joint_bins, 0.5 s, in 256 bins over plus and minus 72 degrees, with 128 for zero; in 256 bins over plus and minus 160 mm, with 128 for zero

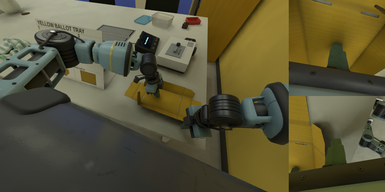R joints 139 29 -126 127 -94 49 162, 375 -92 784, -1 17 -99, -92 -38 -6, 0. L joints 115 33 -101 101 88 -60 -22, 500 75 766, 1 -31 -95, 100 1 1, 0. Torso joints 343. Camera 197 27 1230, 49 21 -85, 40 -92 0

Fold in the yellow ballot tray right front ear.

128 129 129 127 129 129 126 0 129 128 128 128 128 128 128 0 125
